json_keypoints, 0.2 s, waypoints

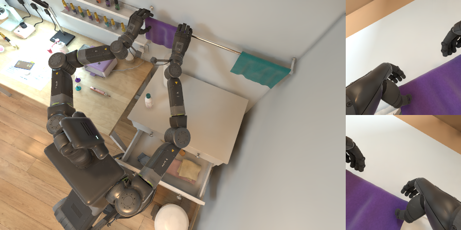R 739 158 736, 80 49 -34, 33 11 94, 45, tips 15 17 124, 21 77 125, 4 77 125, -12 78 122, -27 80 109. L 685 323 735, 94 8 -34, -33 -11 -94, 46, tips 15 -16 124, 21 -77 125, 4 -77 125, -13 -78 122, -28 -80 109. Base. Camera 148 -302 1397, 33 25 -91, 69 -73 5
{"right": {"points": [642.6, 99.1, 776.0, 728.0, 154.9, 704.8, 749.5, 162.0, 766.2], "thumb": [15.3, 17.0, 124.3], "index": [21.3, 77.5, 125.1], "middle": [4.1, 77.5, 125.1], "ring": [-12.5, 78.2, 122.0], "little": [-27.4, 80.2, 109.4]}, "left": {"points": [572.0, 314.1, 775.4, 673.7, 319.5, 704.0, 695.4, 326.8, 765.8], "thumb": [15.2, -16.4, 124.1], "index": [20.8, -77.1, 125.2], "middle": [4.0, -77.4, 125.5], "ring": [-12.7, -78.2, 121.9], "little": [-27.7, -80.3, 109.4]}, "base": [0.0, 0.0, 0.000]}

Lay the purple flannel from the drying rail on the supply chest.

{"right": {"points": [652.4, 101.7, 770.8, 737.7, 158.4, 700.2, 759.0, 165.2, 761.8], "thumb": [15.4, 16.8, 124.3], "index": [21.3, 77.8, 125.1], "middle": [4.1, 77.6, 125.2], "ring": [-12.5, 78.4, 122.0], "little": [-27.4, 80.3, 109.4]}, "left": {"points": [581.1, 317.0, 771.7, 683.0, 322.5, 700.5, 704.6, 329.8, 762.4], "thumb": [15.3, -16.1, 124.1], "middle": [4.0, -77.5, 125.5], "ring": [-12.7, -78.4, 121.9], "little": [-27.6, -81.0, 109.4]}, "base": [-0.3, 0.3, 0.000]}
